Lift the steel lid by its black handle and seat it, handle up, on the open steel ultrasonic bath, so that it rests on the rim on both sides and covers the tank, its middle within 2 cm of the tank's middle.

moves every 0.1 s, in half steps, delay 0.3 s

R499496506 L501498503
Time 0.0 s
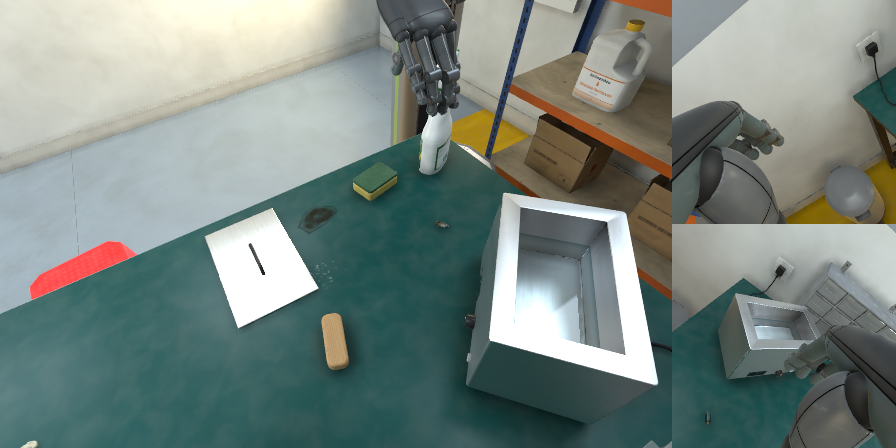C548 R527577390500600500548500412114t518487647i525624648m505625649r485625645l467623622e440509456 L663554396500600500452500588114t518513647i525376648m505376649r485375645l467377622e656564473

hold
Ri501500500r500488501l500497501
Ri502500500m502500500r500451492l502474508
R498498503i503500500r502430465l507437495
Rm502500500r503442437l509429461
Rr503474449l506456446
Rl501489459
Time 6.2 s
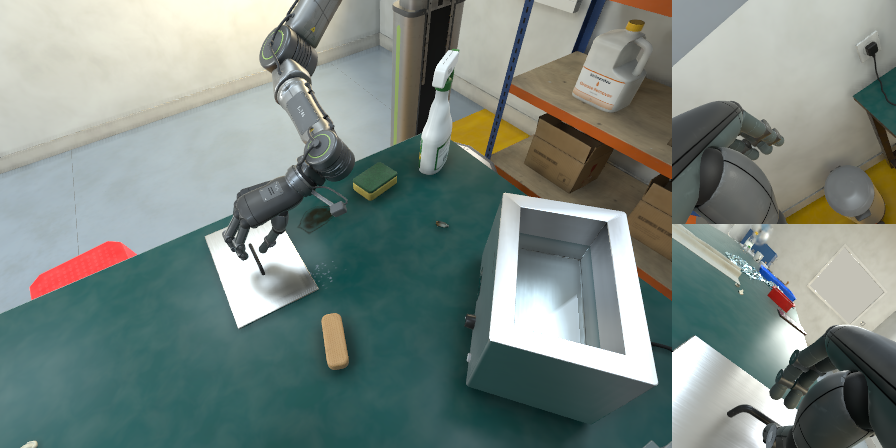C548 R444648364460591491418461458024t518535648i529577649m508577649r488548579l475546571e465594463 L663554396500600500452500588114t518513647i525376648m505376649r485375645l467377622e656564473

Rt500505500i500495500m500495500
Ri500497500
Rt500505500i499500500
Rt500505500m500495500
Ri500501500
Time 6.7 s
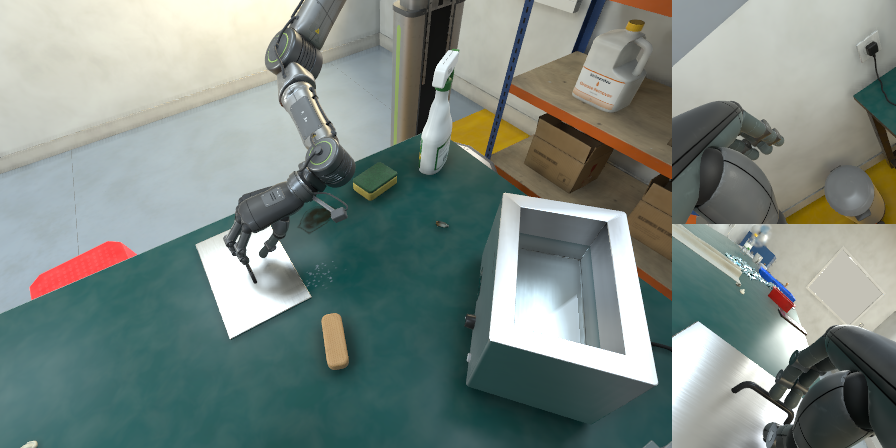C548 R443649364459591490419459459022t518537648i529576650m507577649r488548579l475546571e466595463 L663553396500600500452500588114t518513647i525376648m505376649r485375645l467377622e656564473

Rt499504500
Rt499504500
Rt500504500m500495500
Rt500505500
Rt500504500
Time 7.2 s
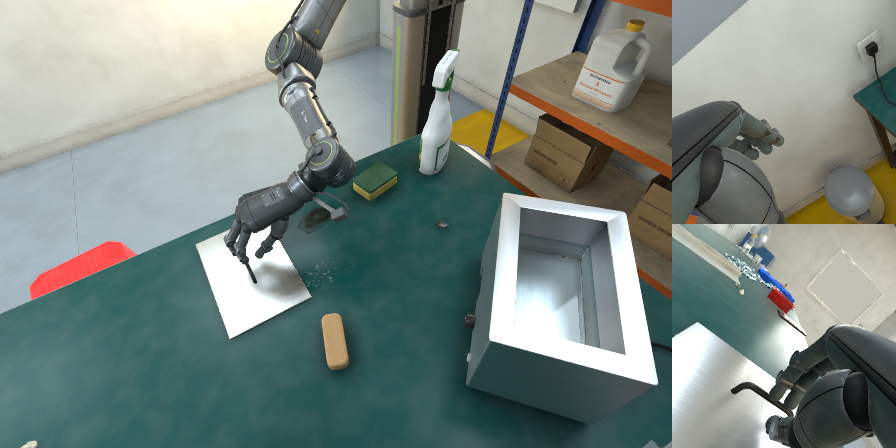C548 R443648364459591490419459459015t518544648i528576649m507576649r488548579l475546571e466595463 L663554396500600500452500588114t518513647i525376648m505376649r485375645l467377622e656564473

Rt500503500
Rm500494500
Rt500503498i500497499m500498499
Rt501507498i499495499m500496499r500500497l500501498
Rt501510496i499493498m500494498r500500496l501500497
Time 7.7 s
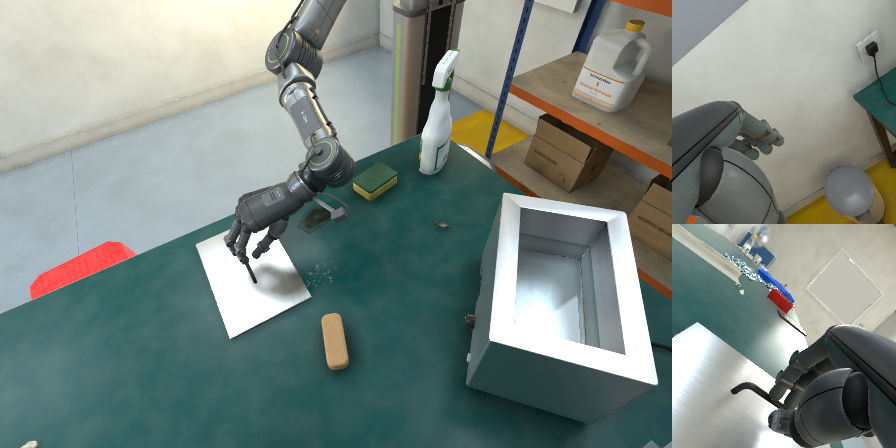C548 R443648364459591490419459459008t518550648i528576649m507576649r488548579l475546571e466595463 L663553396500600500452500588114t518513647i525376648m505376649r485375645l467377622e656564473

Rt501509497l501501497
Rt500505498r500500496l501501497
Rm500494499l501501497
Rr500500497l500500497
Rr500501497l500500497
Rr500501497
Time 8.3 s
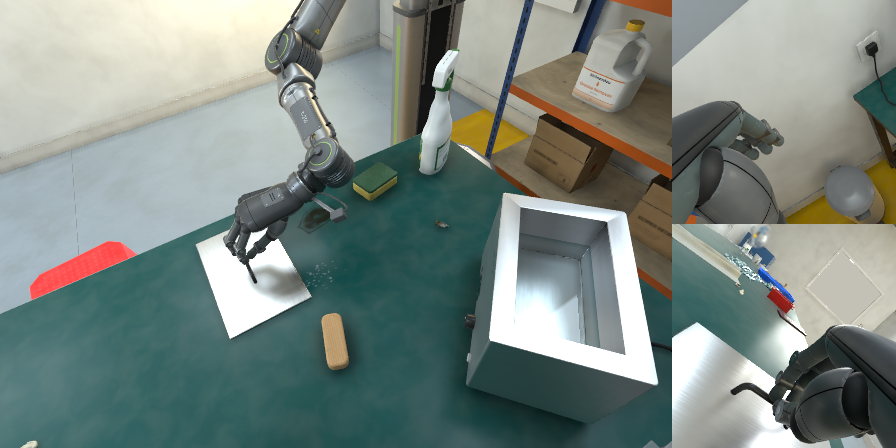C548 R443648364459591490419459459000t519561644i528574649m507575648r488548574l475547567e466595463 L663553396500600500452500588114t518513647i525376648m505376649r485375645l467377622e656564473

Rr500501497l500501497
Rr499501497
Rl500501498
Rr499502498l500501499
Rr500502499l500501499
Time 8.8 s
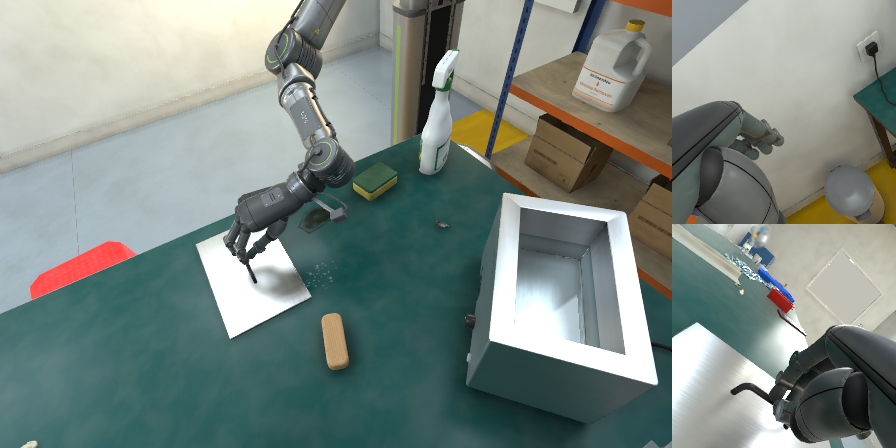C548 R443648364459591490419459459000t519561644i528574649m507575648r489549569l474548562e466595463 L663553396500600500452500588114t518513647i525376648m505376649r485375645l467377622e656564473

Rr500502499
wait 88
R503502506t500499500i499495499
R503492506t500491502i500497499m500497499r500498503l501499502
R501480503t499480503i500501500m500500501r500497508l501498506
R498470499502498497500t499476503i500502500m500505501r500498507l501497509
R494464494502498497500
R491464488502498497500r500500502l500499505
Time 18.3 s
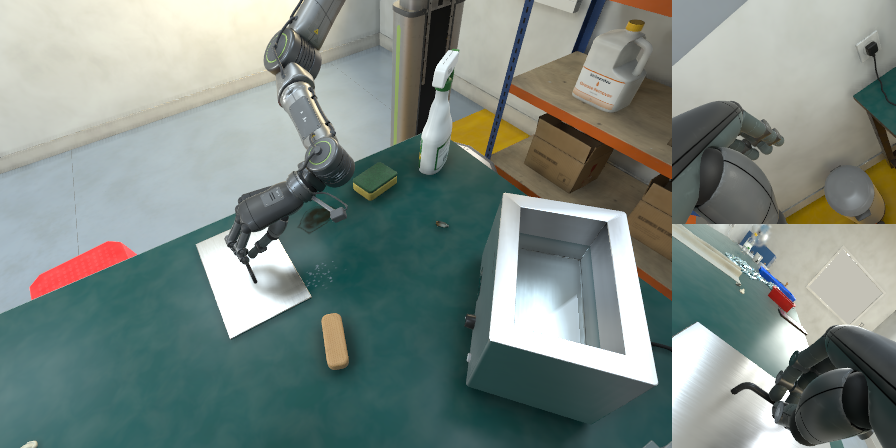C548 R443648364460591491418460459000t519556645i528575649m507571648r488550568l474549562e465595463 L662554396500600500452500588114t518513647i525376648m505376649r485375645l467377622e656564473

R488474484502498497500r500500502
R490484481r500500502
R491492488r500500502
Rr500500502
hold
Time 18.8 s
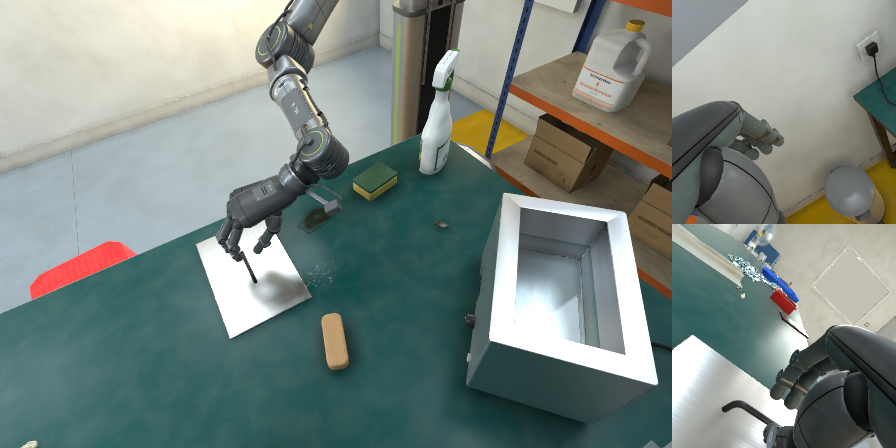C548 R442642361462592492418462457024t518535648i528577649m507576649r488548576l474546571e462590461 L663553396500600500452500588114t518513647i525376648m505376649r485375645l467377622e656564473

hold
hold
R502506501
R500514500499498502500
R500522500
R499524502498500503500
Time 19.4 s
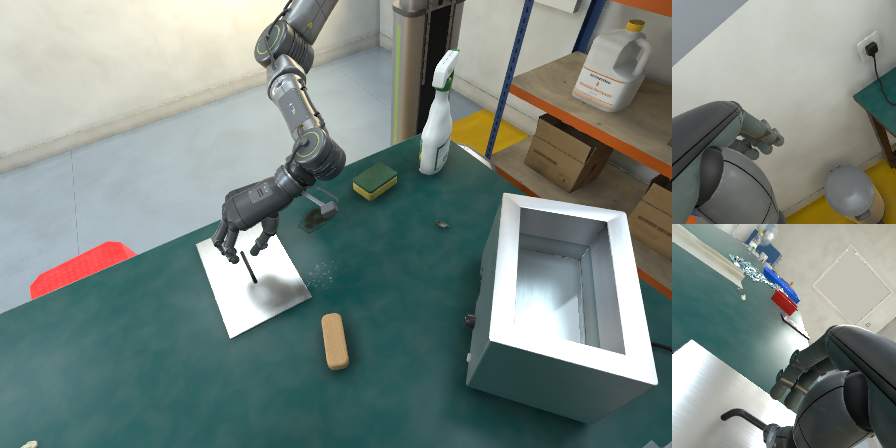C548 R441642360462592492418462457024t518535648i528577649m507576649r488548578l474546571e462589460 L662553396500600500452500588114t518513647i525376648m505376649r485375645l467377622e656564473

R497522501
R496522502
R496520502
R498518503
R499512502
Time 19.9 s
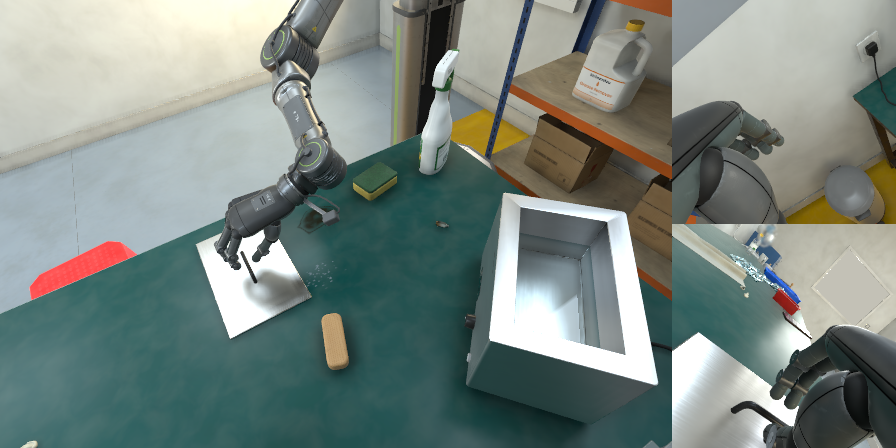C548 R440647359461592491419461457024t518535648i528577649m507576649r488548578l474546571e465592460 L663553396500600500452500588114t518513647i525376648m505376649r485375645l467377622e656564473

hold
hold
R498504503499500502500t501499501i500498500m500499500
Rt501502501i500495500m500496500
R498502503t501502501i500495500
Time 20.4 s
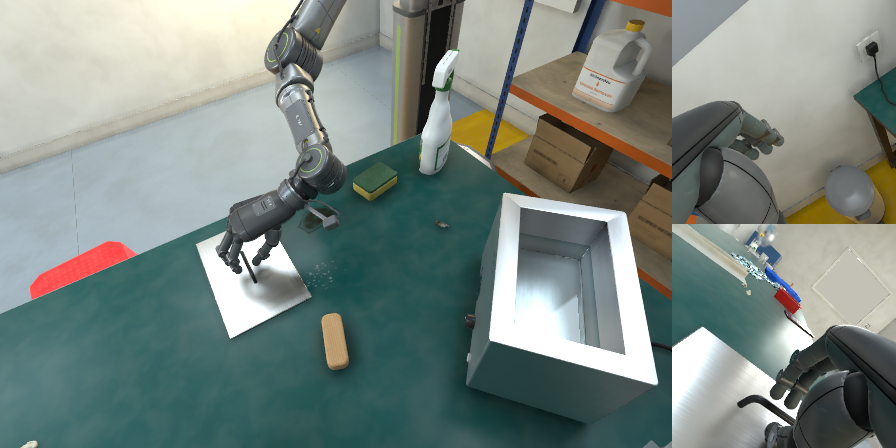C548 R440650359461592491419461457023t517536647i528577649m507576649r488548578l474546571e466593460 L663553396500600500452500588114t518513647i525376648m505376649r485375645l467377622e656564473

Rt501502501i500495500m500496500
R498502503500500500500t500503500i500495500m500496500
Rt500503500i500495500m500496500
Rt500503500i500495500m500496500
Rt500502501i500494500m500496501
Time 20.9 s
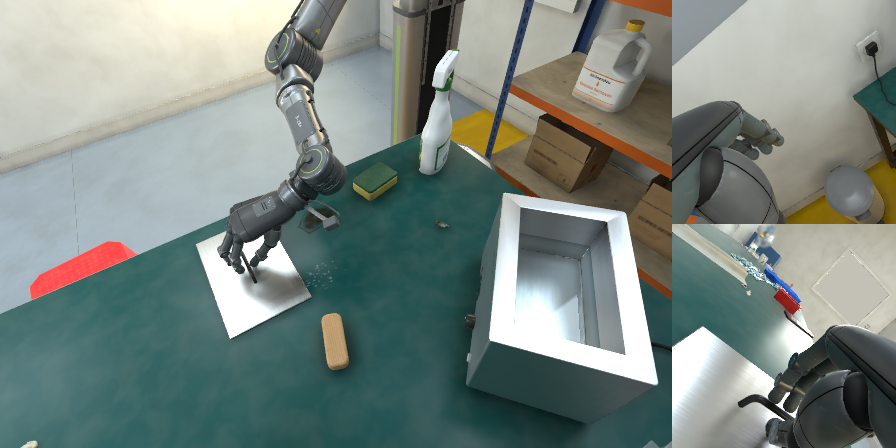C548 R440650359460591490419460457012t518541648i528571649m507572649r488548578l474546571e466594460 L663554396500600500452500588114t518513647i525376648m505376649r485375645l467377622e656564473

Rt500502501i500498500m500495500
Rt501501500i499498499m500499499l501500499
Rt501505498i499496498m500498498r500500498l501501497
Rt501509496i498494497m499496497r500500496
Rl501500497
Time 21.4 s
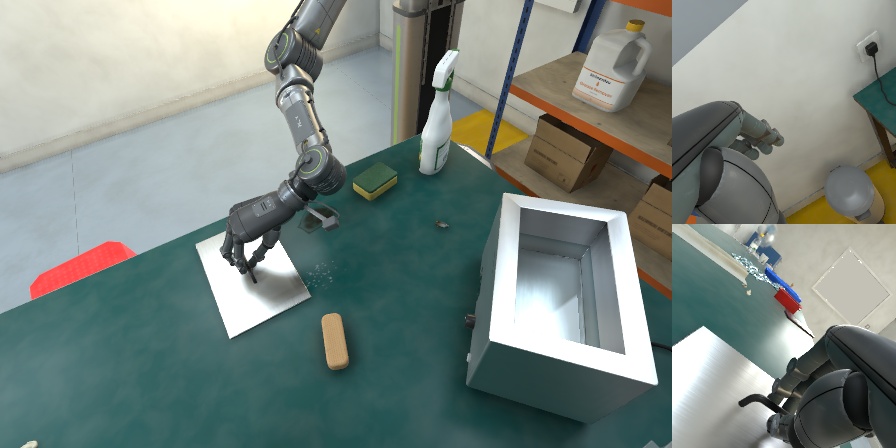C548 R440650359461591490419461456004t518545648i529566650m508567650r488548578l474546571e466594460 L663553396500600500452500588114t518513647i525376648m505376649r485375645l467377622e656564473

R501496503t501509497i499493498m500494498r500500497l501500497
Rm500494498r500500497l501501497
Rr500500497l500501497
Rr500501497l500500497
hold
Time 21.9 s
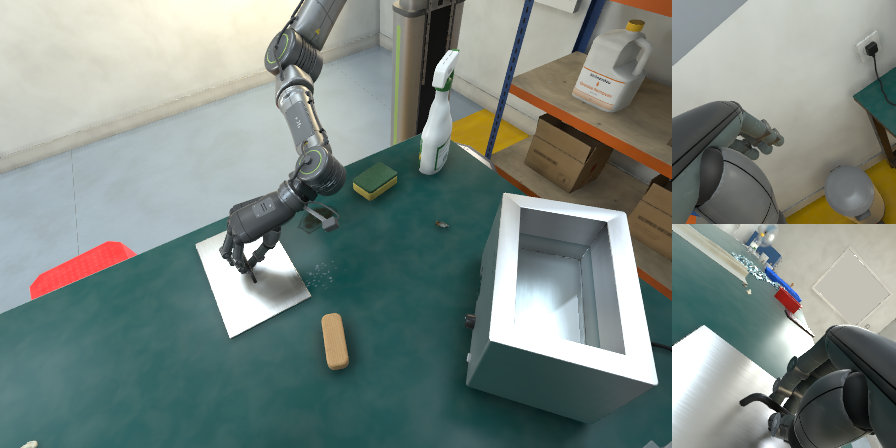C548 R440651359461591491419461456002t518546647i528565649m507567649r488548573l475547567e466594460 L662554396500600500452500588114t518513647i525376648m505376649r485375645l467377622e656564473

Rr500501497l500501497
R501492503
R501484503r499501497
R501464503l500501499
R502440501500498500500
R510410499500492500500i499496499r500502499
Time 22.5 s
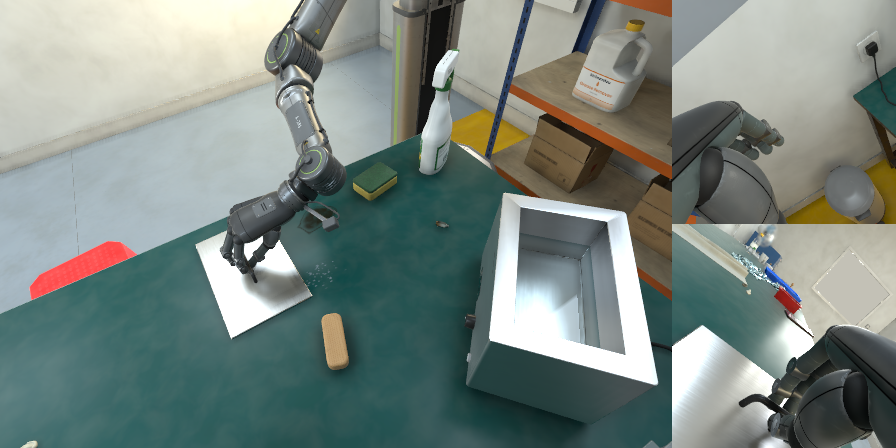C548 R440651359461591491419461456002t518546647i529564649m507566649r488549568l474549562e466594460 L663554396500600500452500588114t518513647i525376648m505376649r485375645l467377622e656564473

R523390497500484500500
R543384493500472500500
R562390489500462500500
R576406484500454500500
R583422480500452500500
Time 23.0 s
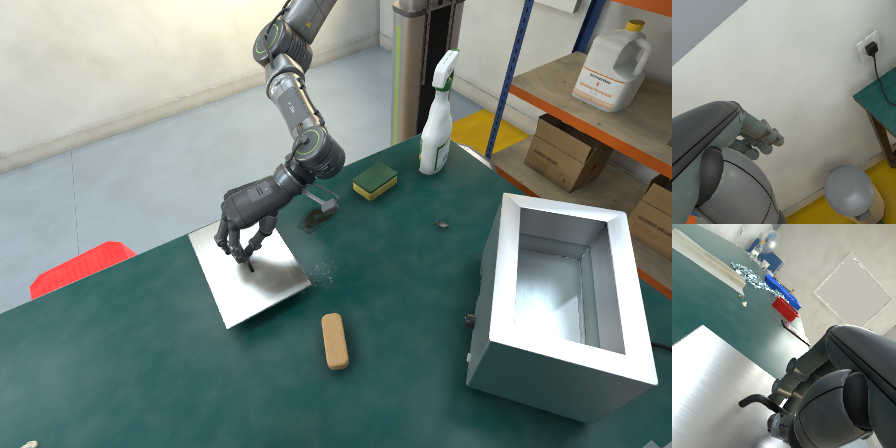C548 R441638359461591489421460453002t518545647i529564650m507566649r488551567l474550561e460587461 L662554396500600500452500588114t518513647i525376648m505376649r485375645l467377622e656564473

R585436480500452500500
R585444480501452498500
R581448479501452498500
R578448480499452497500
R575450481498452499500
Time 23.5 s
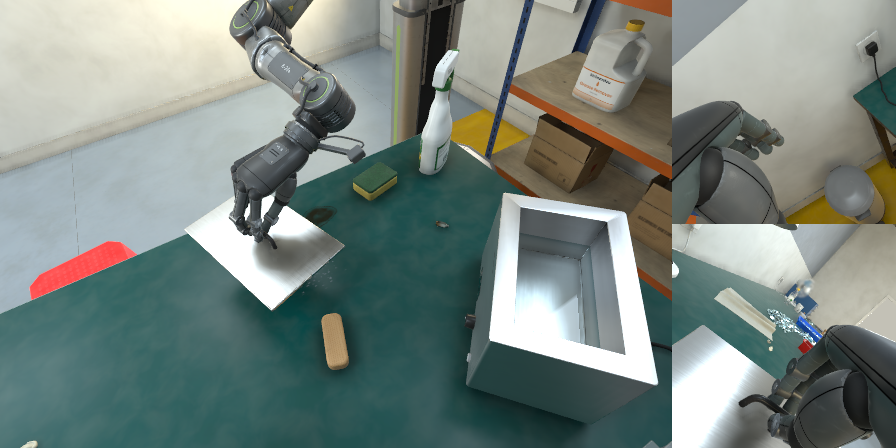C548 R456619354466591478439460432002t518545647i529564650m507566649r488552566l474550561e451577463 L663554396500600500452500588114t518513647i525376648m505376649r485375645l467377622e656564473

R574450483498452499500
R572452483498452499500
R572454483500452500500
R570456482501452498500
R570456482501452498500
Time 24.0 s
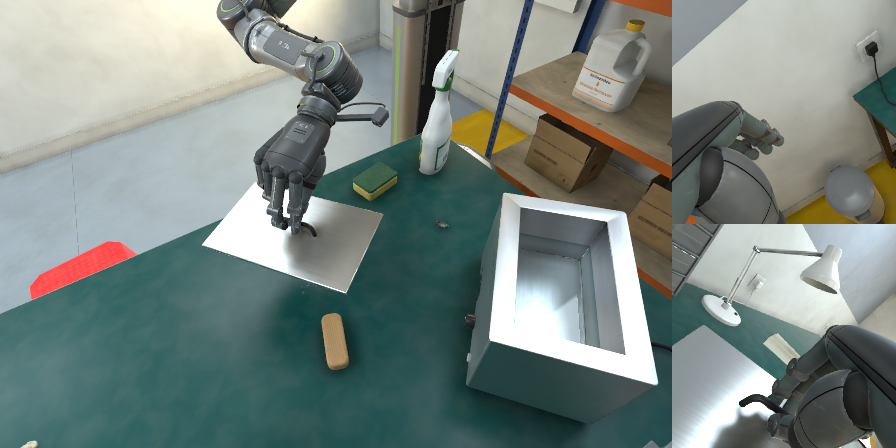C548 R475609349476591467469460414002t518545647i529564650m507566649r488552566l474550561e446567462 L662554396500600500452500588114t518513647i525376648m505376649r485375645l467377622e656564473

R570456482499452497500
R570458482498452499500
R571460481498452499500
R571462481498452499500t501511497i498495498m500496498
R572462479499452497500
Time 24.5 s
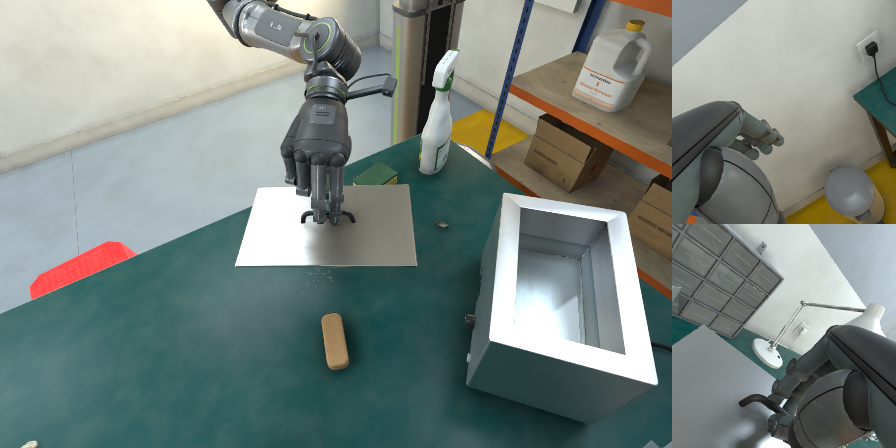C548 R489601345488592462497461408002t518545647i529564650m507566649r488552566l474550561e444561460 L663554396500600500452500588114t518513647i525376648m505376649r485375645l467377622e656564473

R574466480499454497500
R575466478499454497500
R576468479499452497500
R577470477498452499500
R580472477498452499500
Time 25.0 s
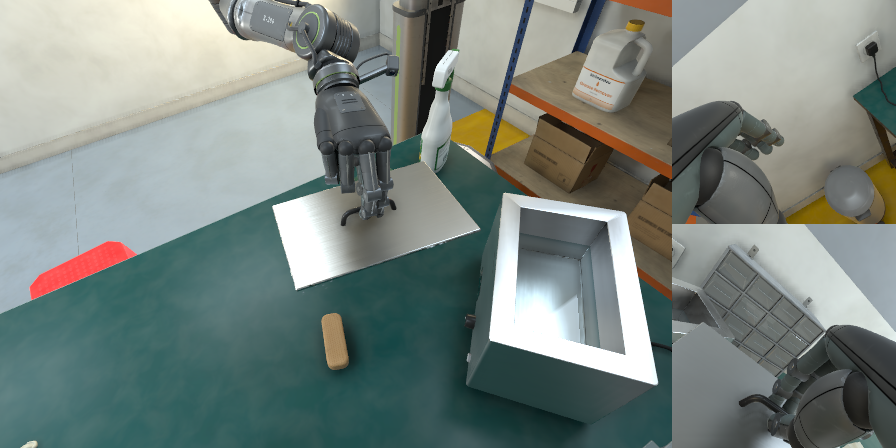C548 R506594340503592460532461413002t518546648i528564649m508566649r488552566l474550561e447558454 L662554396500600500452500588114t518513647i525376648m505376649r485375645l467377622e656564473

R584476474498454499500
R587478473500454500500
R591484474500452500500
R597488472500452500500
R604492472498452499500
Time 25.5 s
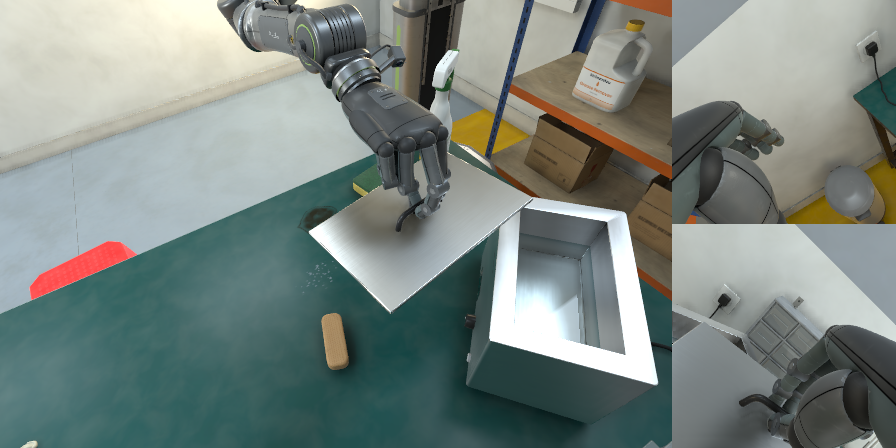C548 R521589335516592463557461427002t518546648i528564649m508566649r488552566l474550561e455562445 L662554396500600500452500588114t518513647i525376648m505376649r485375645l467377622e656564473

R610494469498452499500
R616504467498454499500
R619514465498458499500
R614530470500470500500
R599540476
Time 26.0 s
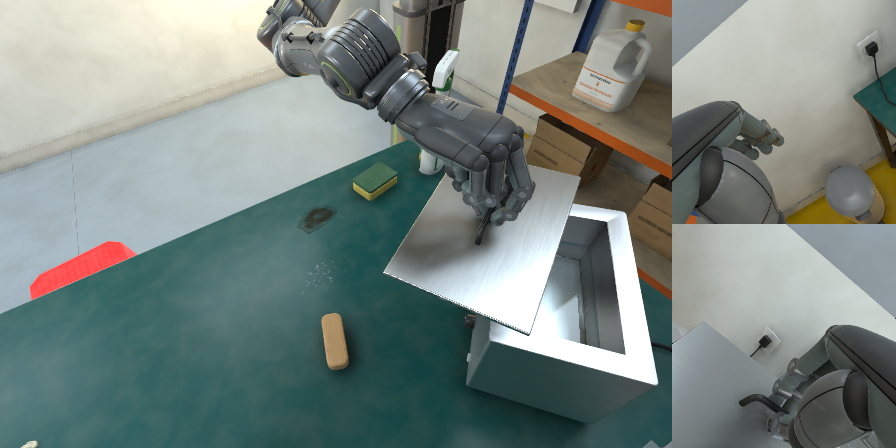C548 R542588328528592471578461451002t518546648i528564649m508566649r488552566l474550561e475569430 L662554396500600500452500588114t518513647i525376648m505376649r485375645l467377622e656564473

R573542484
R546534492
R523520497
hold
hold
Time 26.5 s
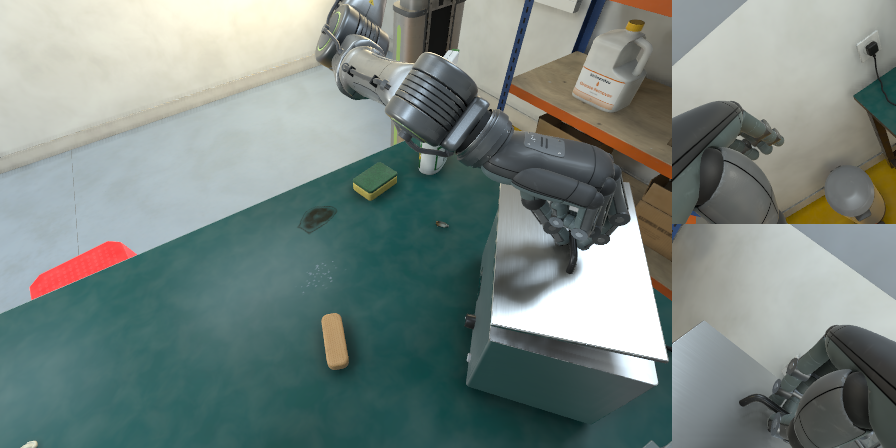C548 R565595322534592478586461468002t518546648i528564649m508566649r488552566l474550561e501571418 L663554396500600500452500588114t518513647i525376648m505376649r485375645l467377622e656564473

hold
R500500504
R501504505499500502500
R501506505498500503500
R501508505498502503500
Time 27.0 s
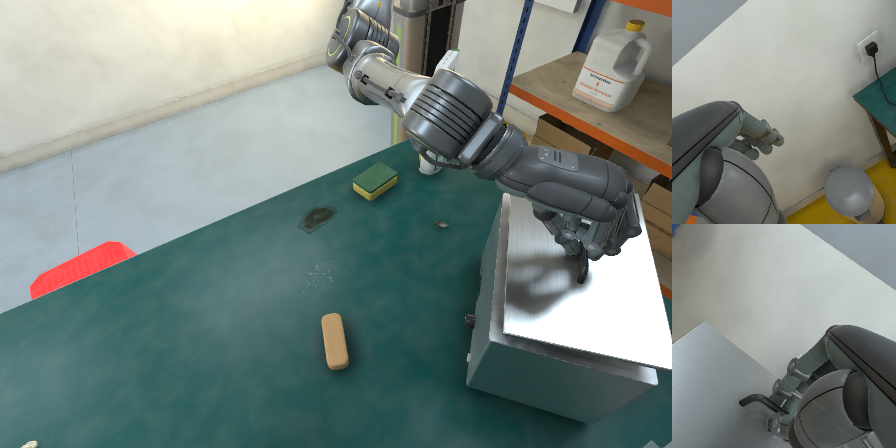C548 R568598321533591477586461468002t518546648i528564649m508566649r488552566l474550561e504573418 L662554396500600500452500588114t518513647i525376648m505376649r485375645l467377622e656564473

R501508505500502504500
R500508507500502504500
R503506506500500504500
R501506505499500506500
R501506505
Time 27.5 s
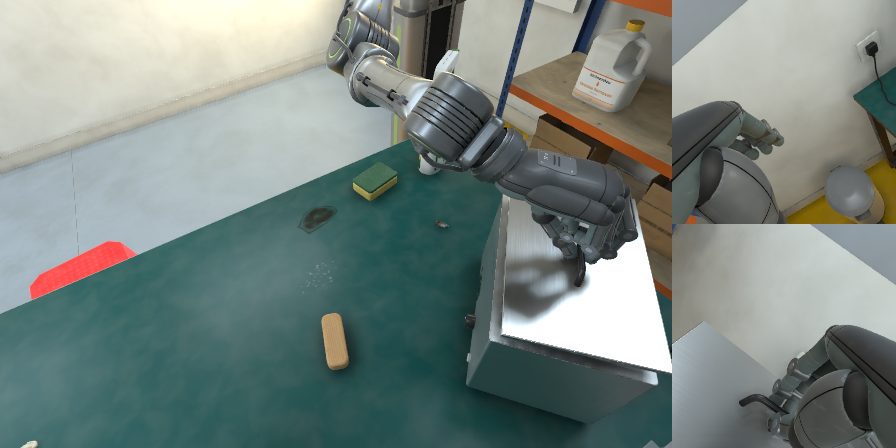C548 R568600321531592476587462467002t518546648i528564649m508566649r488552566l474550561e504574419 L663554396500600500452500588114t518513647i525376648m505376649r485375645l467377622e656564473

R501506505500502504500
R501508505i500496498
R501508505
R500508504
R500508504
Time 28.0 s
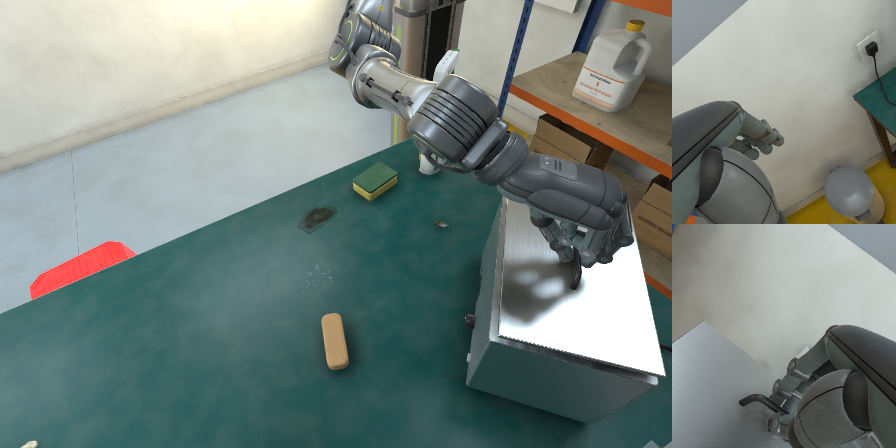C548 R568603321528593476588465467002t518546648i528564649m508566649r488552566l474550561e505575419 L663554396500600500452500588114t518513647i525376648m505376649r485375645l467377622e656564473

R501506503
R502506504
hold
hold
hold
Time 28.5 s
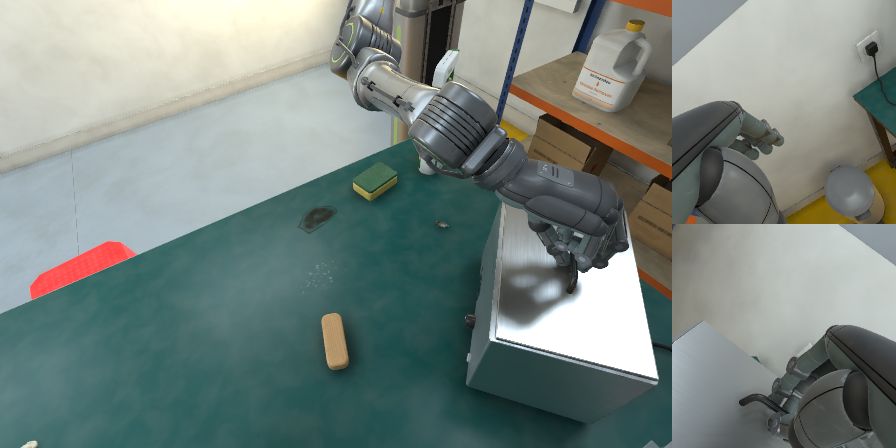C548 R568606322527593476588466467002t518546648i529564649m508566649r488552566l474550561e505576420 L663554396500600500452500588114t518513647i525376648m505376649r485375645l467377622e656564473

Rt501507497i499497499
Rt500502499i500499499m500498499
R501498503t500499500i500501500m500501500
R500496504
R500494504t500498501
R500492504
R500488504t500497501i500502500m500502500
R500480504t500498500
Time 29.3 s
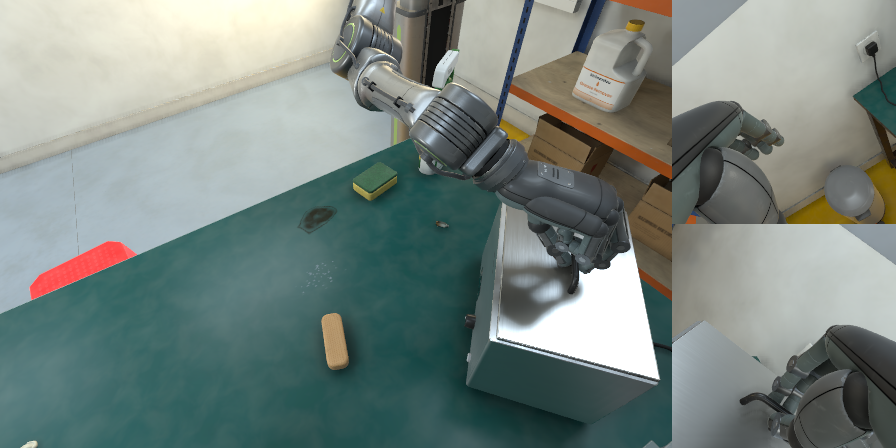C548 R568606322527593476588466467004t518546647i529566649m508569649r488552566l474550561e506576419 L663554396500600500452500588114t518513647i525376648m505376649r485375645l467377622e656564473

R498462508t500495500i500505500m500504500r500500501
R498444512t500492500i500508500m500507500r500500504l500500503
R493424524t500489500i500510500m500509500r500497507l500498504
R490410538t500489500i500511500m500510500r500495506l501497507
R486402557t501489500i499511500m500511500r500498506l501499504
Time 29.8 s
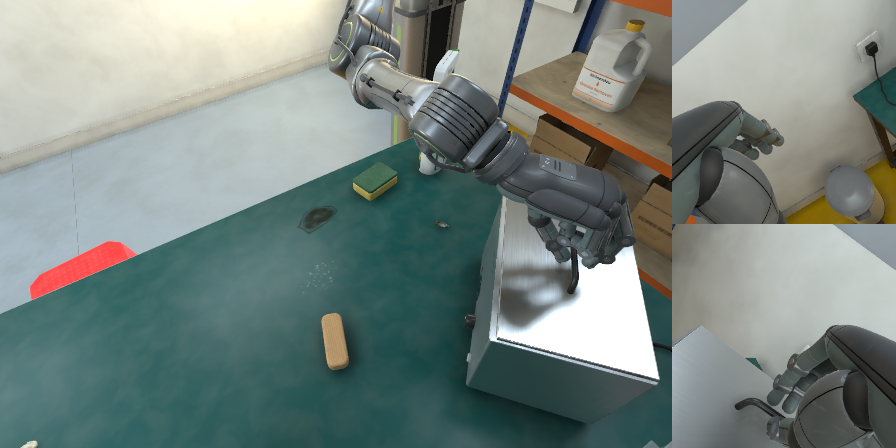C548 R568602322527593476588466466012t517541648i529570649m508572649r488551567l474550561e505575419 L663554396500600500452500588114t518513647i525376648m505376649r485375645l467377622e656564473

R483404571t501489500i499511500m500511500r500500505l500501503
R483416578t500490500i500510500m500510500l500500502
R484432576t500493500r500500502l501499503
R488450565
R493466549i500501500
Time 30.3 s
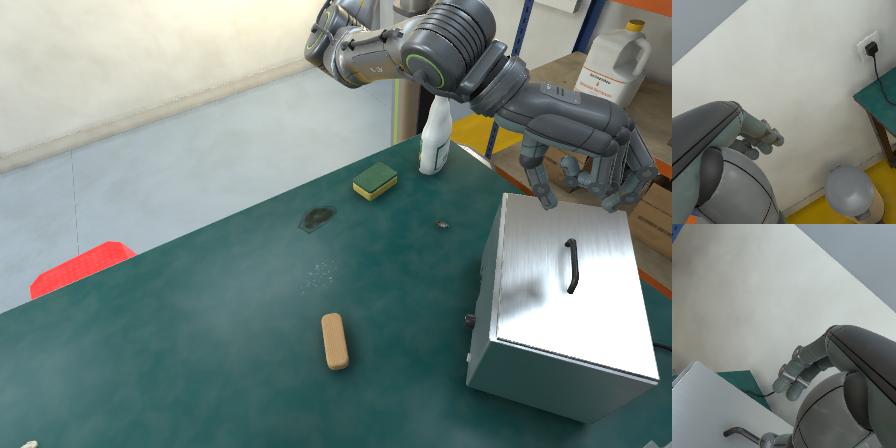C548 R565582333527593475588466466050t518522648i528589649m508590649r488548577l474548568e491571422 L662554396500600500452500588114t518513647i525376648m505376649r485375645l467377622e656564473

R497480530
hold
hold
hold
R501498503
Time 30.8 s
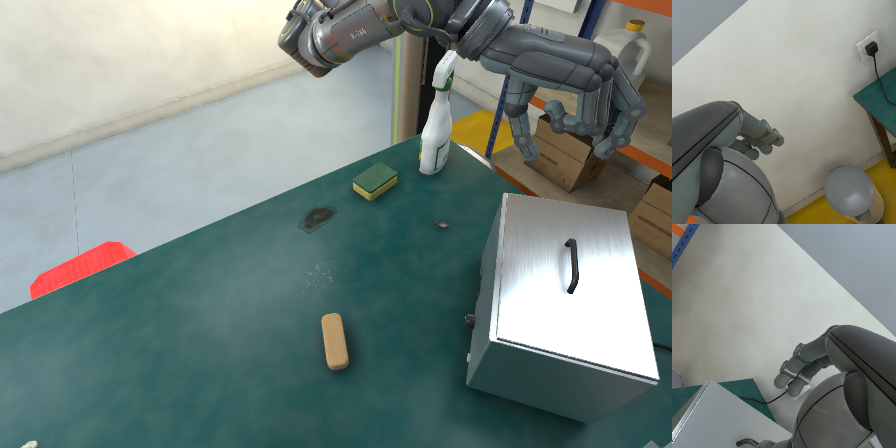C548 R563575342527593476588466466056t518519648i528592649m508593649r488548578l475547571e483568425 L663554396500600500452500588114t518513647i525376648m505376649r485375645l467377622e656564473

hold
hold
hold
hold
hold
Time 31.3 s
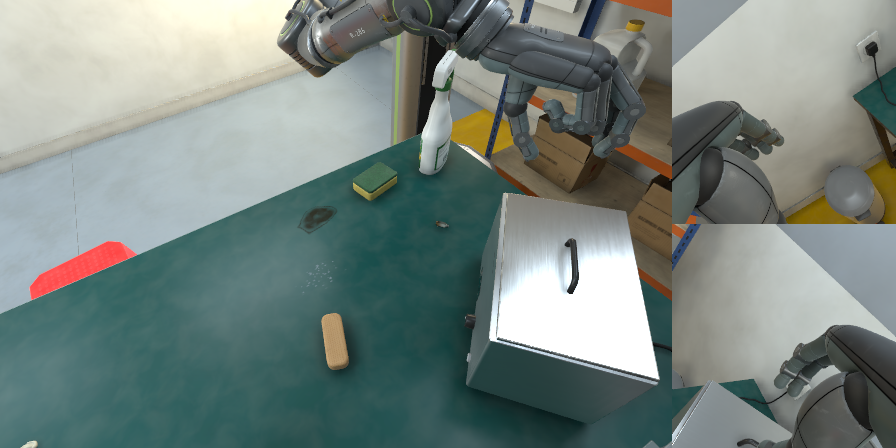C548 R563575342527593476588466467056t518519648i528592649m508593649r488548578l475547571e483568425 L663554396500600500452500588114t518513647i525376648m505376649r485375645l467377622e656564473

hold
hold
hold
hold
hold
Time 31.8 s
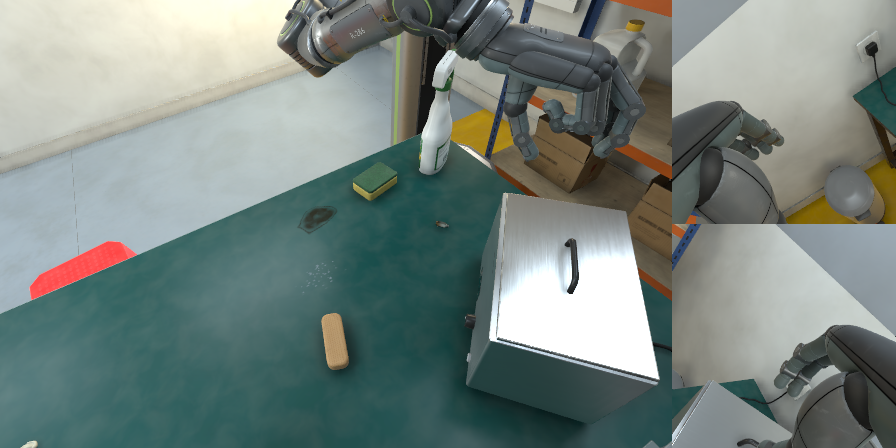C548 R563575342527593476588466467056t518519648i528592649m508593649r488548578l475547571e483568425 L662554396500600500452500588114t518513647i525376648m505376649r485375645l467377622e656564473

done
